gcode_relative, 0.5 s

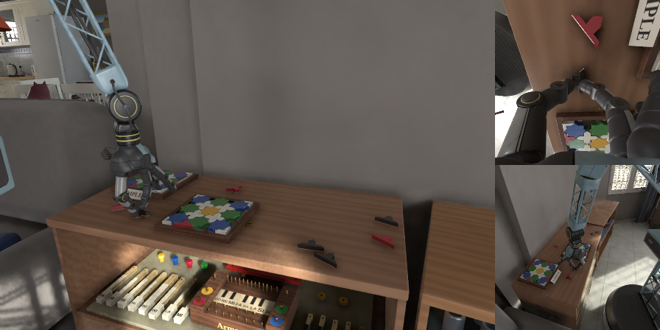R 577 -134 36, 0 0 -100, 90 -43 0, 6, tips 0 -16 176, 30 118 162, 0 13 179, -30 118 162. Base. Camera -278 -477 422, 95 4 -31, 3 -100 -4

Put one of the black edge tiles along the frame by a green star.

G91 G1 X13.3 Y-41.9 Z31.7 A0.0 B-0.1 C1.1 S0.0
M100 (index) 0.0 -12.3 8.2
M100 (ring) 0.0 -12.2 8.2
